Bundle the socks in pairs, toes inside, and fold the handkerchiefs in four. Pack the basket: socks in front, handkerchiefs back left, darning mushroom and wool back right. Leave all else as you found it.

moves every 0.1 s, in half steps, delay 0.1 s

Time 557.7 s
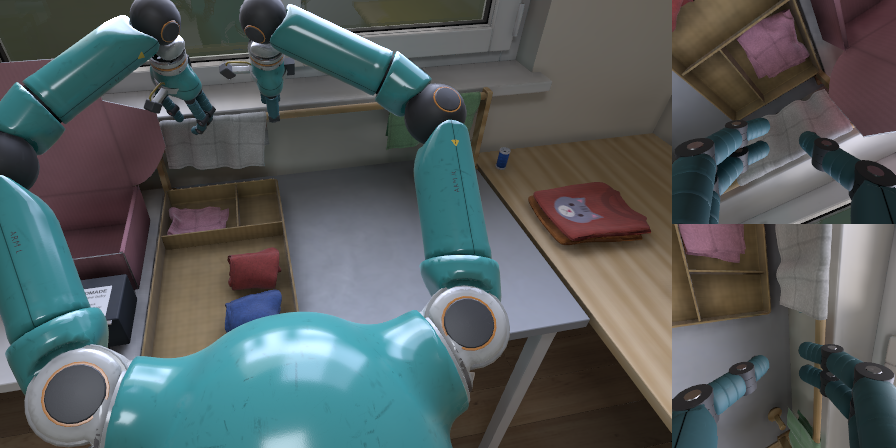C541 R462603457491587549483450585026t500478646i512521647m488521647e533583408 L424606449492591540409477535026t500522646i512479647m488479647e384581373

L517500505 B500509500
L517500505 B500508501
L516500503 B500507500
L512500502 B500506500
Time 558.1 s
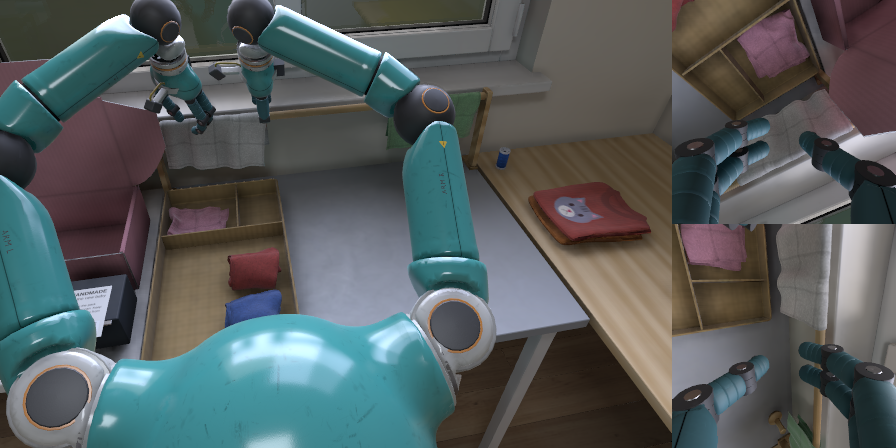C541 R457603456491587549483450585026t500478646i512521647m488521647e529583407 L424606449492591540409477535026t500522646i512479647m488479647e383581374

L510500502 B500505500
L508500501 B500504500
L504500501 B500503500
L502500500
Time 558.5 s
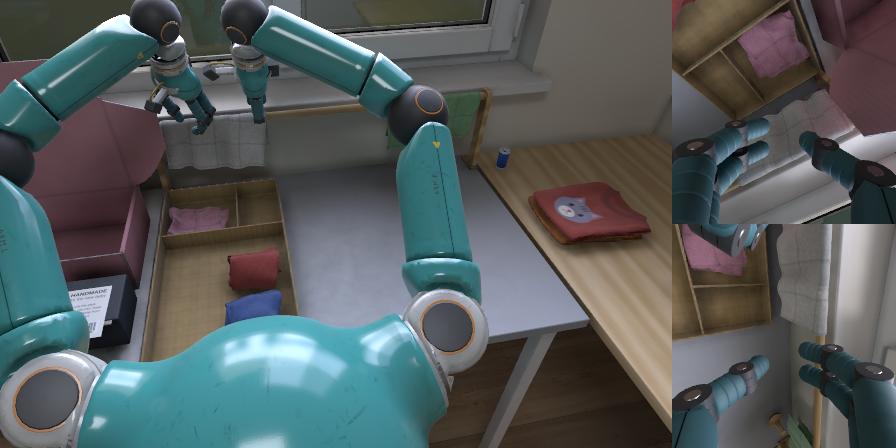C541 R455603455491587549483450585026t500478646i512521647m488521647e526583407 L424606449492591540409477535026t500522646i512479647m488479647e382581375

hold
hold
hold
hold
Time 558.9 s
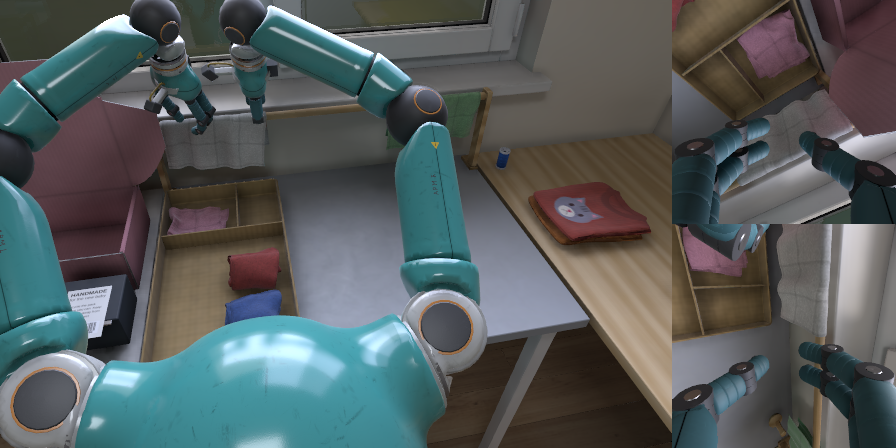C541 R455603455491587549483450585026t500478646i512521647m488521647e526583407 L424606449492591540409477535026t500522646i512479647m488479647e382581375

R499502506t500501500 L497498506499506504500t500499500i500501500m500501500
R498504514498500500500i500499500m500499500 L494496511496514510500
R499506520 L493496517496520513500
R498506522498500500500 L491496519495524515500
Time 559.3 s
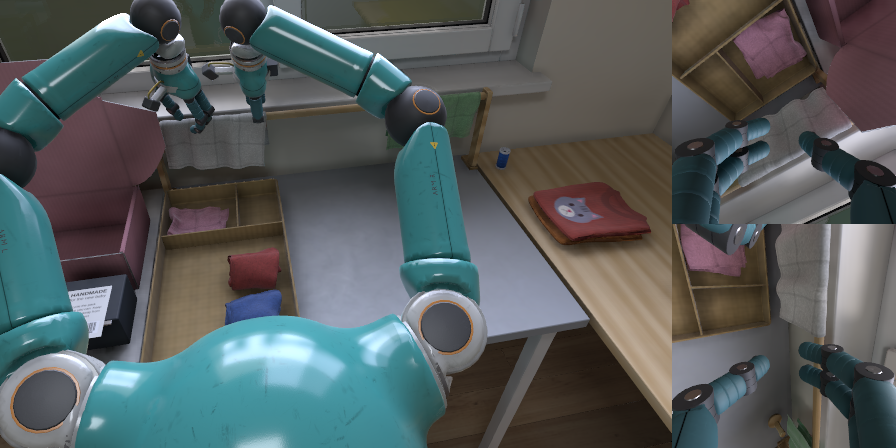C541 R455604457491587549483451585026t500478646i512521647m488521647e525583407 L424606450491592539412475540025t500522646i512480647m488480647e383581375

R496506522498500500500 L489496518495526517500
R496504524498500500500 L491494519495526517500
R496504524498500500500 L490494521495524515500
R496506524498500500500 L490494521495524515500
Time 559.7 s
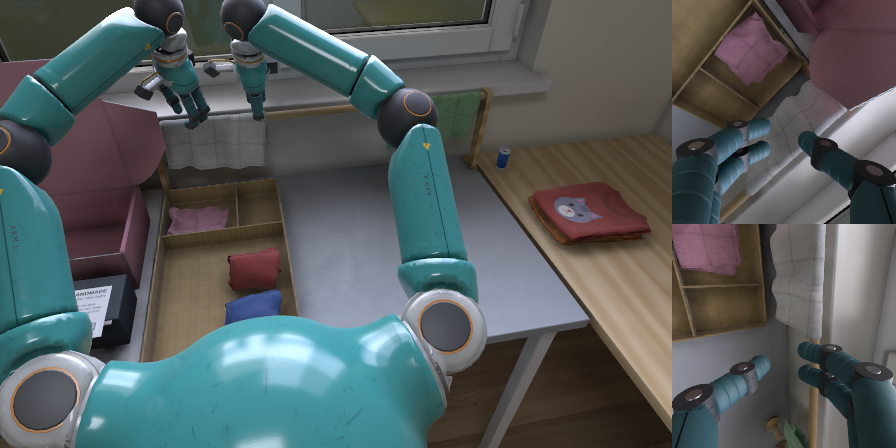C541 R454605462491588547482452586024t500479646i512520647m488520647e522584407 L421605454487592538425466557024t500521646i512480647m488480647e388581377

R498506524498500500500 L488496520495524517500
R498504524498500500500 L491496519495526517500
R496504524498500500500 L491496519495526517500
R496506524498500500500 L490496521495524515500
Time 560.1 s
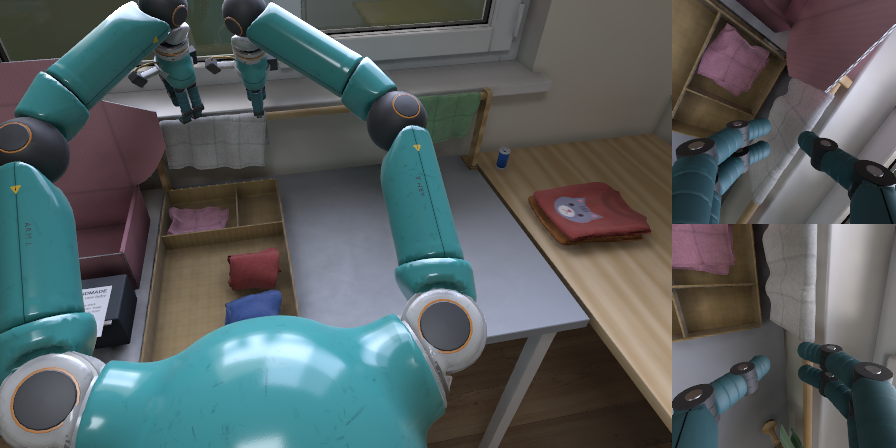C541 R453606467491589545482454587024t500479646i512520647m488520647e518586408 L419604459483591537441461571024t500521646i512480647m488480647e393581379

R496506522498500500500 L488502522495524515500
R498506524 L486508524495526515500
R496506524498500500500 L484514526493526515500
R496506524 L481516527493524515500
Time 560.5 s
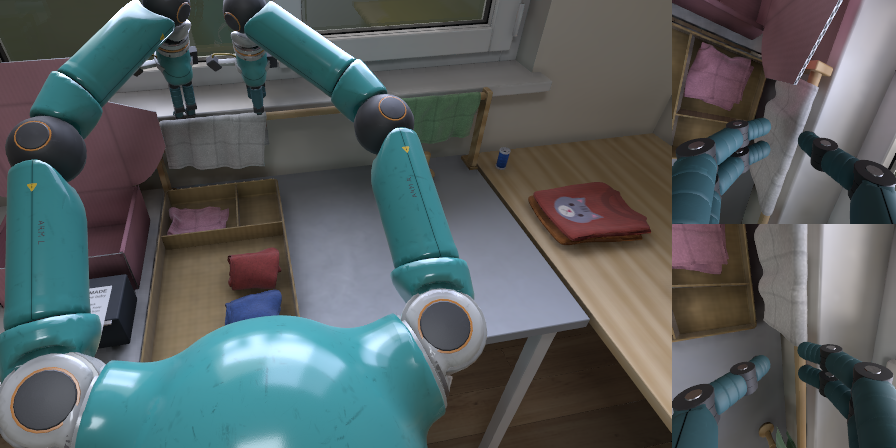C541 R453607472492590544482455588024t500479646i512520647m488520647e513587407 L416604464479591537461458582024t500521646i512480647m488480647e398582381

R496504522498500500500 L481518527493524515500
R498504522 L482518525493524515500
R499502518498500500500 L484516522494522513500
R498502514 L489510516496516510500
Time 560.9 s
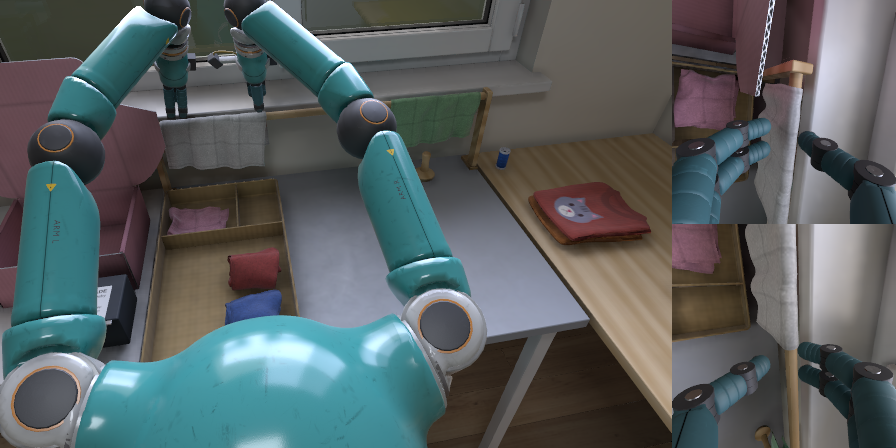C541 R452608477492590542482457589024t500479646i512520647m488520647e506588406 L412608469476590536482459589024t500521646i512480647m488480647e402584384

L494504509499508506500
R500500502
L500500500
hold
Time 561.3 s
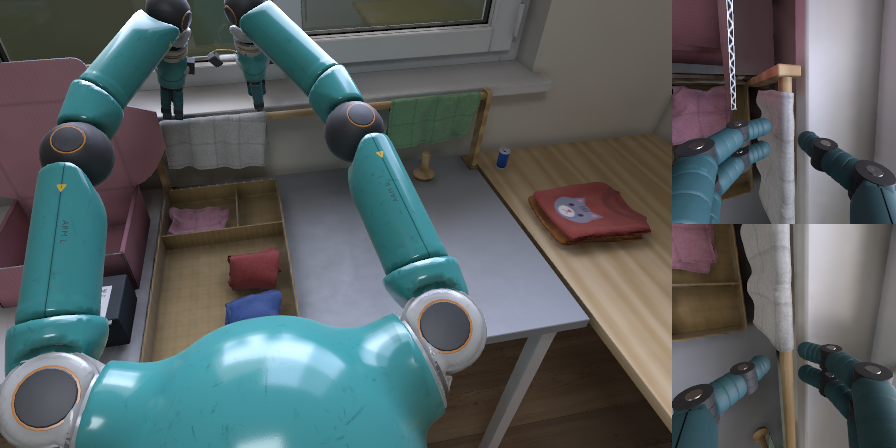C541 R452609479492591541482458589024t500479646i512520647m488520647e502588405 L411609472474589536491460591024t500521646i512480647m488480647e404586385

hold
R500502502 L500502502
R497506504 L498506502
R495510503 L497510504
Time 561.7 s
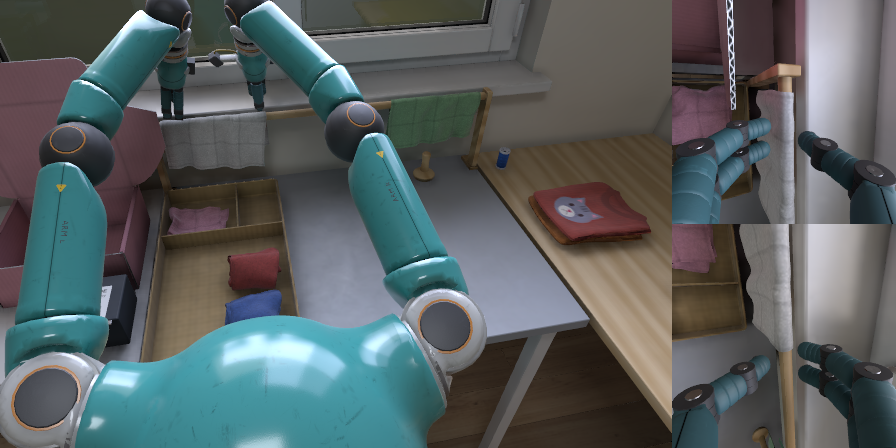C541 R452609479492591542482458589024t500479646i512520647m488520647e502588405 L411609472474589537490460591024t500521646i512480647m488480647e404586385

R495512503 L495512503
R495510503 L497510504
R497510504 L497508504
R495510503 L500510502
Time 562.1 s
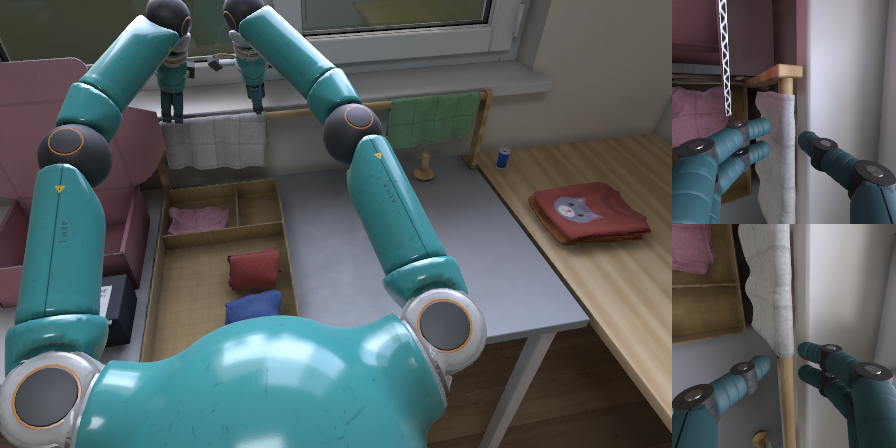C541 R451611480492591542482458589024t500479646i512520647m488520647e501589405 L410611473474589537490460591024t500521646i512480647m488480647e403587385

R497510506 L498510502
R495508503 L495510503
R495508503500502500500 L497510504
R495510503 L497510504
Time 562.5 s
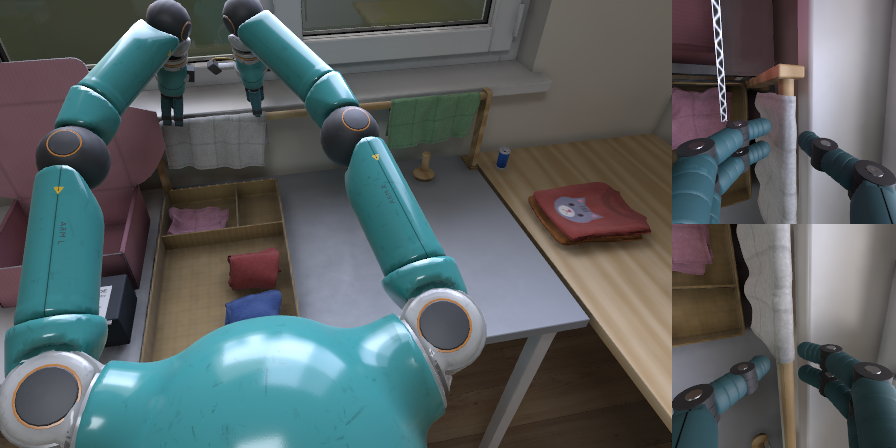C541 R450613481492591542482458589024t500479646i512520647m488520647e501590405 L409614473474589537490460591024t500521646i512480647m488480647e402588386

R495510503 L497510504
R497510506 L497510504
R497510506 L497510504
R497510504 L495510503
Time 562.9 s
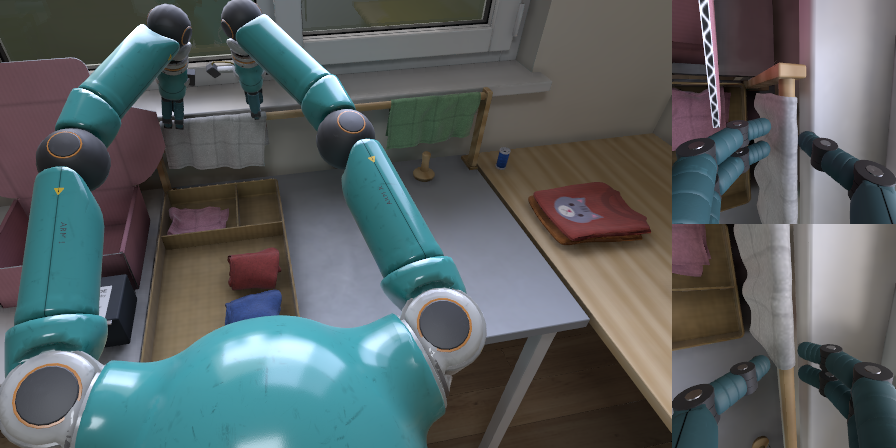C541 R449616482492591542483458589024t500479646i512520647m488520647e499592405 L409616474474589537490460591024t500521646i512480647m488480647e401589386

R497510504 L497510504
R499512506 L497510504
R499512506 L497510504
R499510504 L495510505
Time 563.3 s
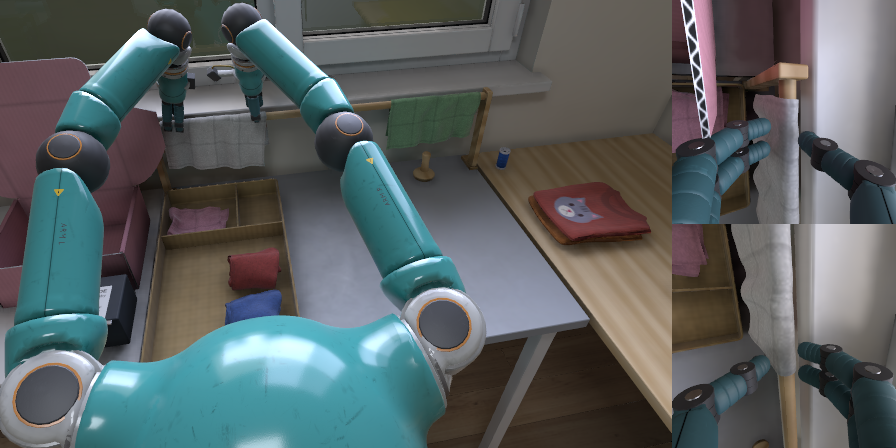C541 R449618483492591542483458589024t500479646i512520647m488520647e498593405 L408618475474589537490460591024t500521646i512480647m488480647e401590386

R499508504 L497510506
R499510504 L497510504
R499512506 L497510504
R499510506 L497510504
